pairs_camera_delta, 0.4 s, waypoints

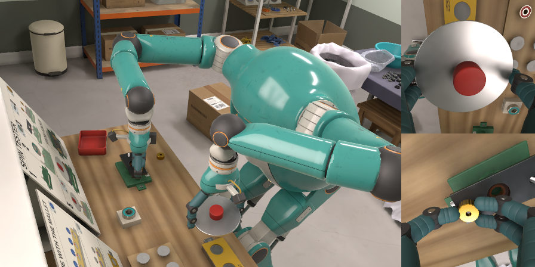R -179 107 1149, -11 82 56, -9 -57 82, 16, tips 0 -18 129, 12 15 131, -12 15 131. L 31 189 919, -10 82 56, -88 18 -43, 93, tips 0 58 146, 12 -53 147, -12 -51 147. Base. Camera 797, 10 -82 -56

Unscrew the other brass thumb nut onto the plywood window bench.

R: position x=+0 y=+0 z=+0 rotation rx=-1.6 ry=+10.2 rz=+7.2 grip=+3 thumb thumb_x=+0 thumb_y=-2 thumb_z=+0 index index_x=+0 index_y=+2 index_z=+0 middle middle_x=+0 middle_y=+2 middle_z=+0 | L: position x=+0 y=+0 z=+0 grip=-15 thumb thumb_x=+0 thumb_y=-16 thumb_z=+1 index index_x=+0 index_y=+14 index_z=+1 middle middle_x=+0 middle_y=+7 middle_z=+0
